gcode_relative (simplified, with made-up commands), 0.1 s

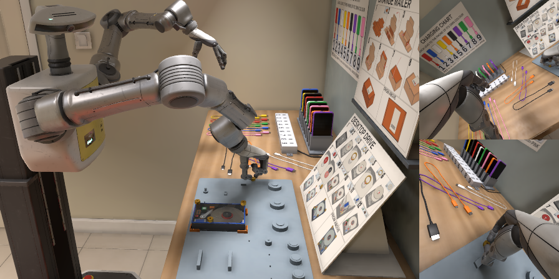R 633 62 29, 2 1 -100, 87 49 2, 0, tips 18 38 122, 19 63 124, 7 47 76, -11 44 68. L 452 419 335, 0 0 -100, -100 0 0, 104, tips 9 10 133, 25 -112 135, 6 -113 135, -11 -113 131. Base. Camera 605 -1133 662, -9 92 -38, 100 9 -2

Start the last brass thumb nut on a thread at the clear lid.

T1 G91 G1 X-1.4 Y-13.8 Z9.9 A0.0 B-0.1 C0.2 S0.0
T1 M100 (thumb) 0.0 1.8 -0.1
T1 M100 (middle) 0.0 0.0 -1.0
